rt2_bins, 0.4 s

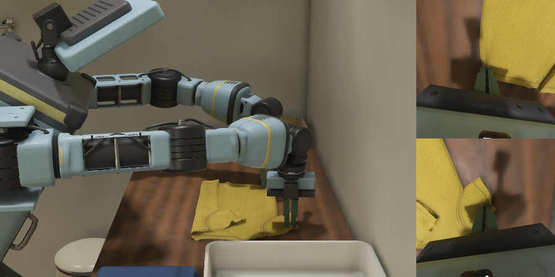R 671 -45 14, 1 0 -100, 97 -23 1, 4. L 665 201 14, 0 0 -100, -97 24 0, 4. Base. Camera 329 -1363 649, 11 95 -30, 99 -12 -2

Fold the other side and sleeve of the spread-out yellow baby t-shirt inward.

0 127 129 128 128 128 128 241 127 128 128 128 127 128 243 128 128 128
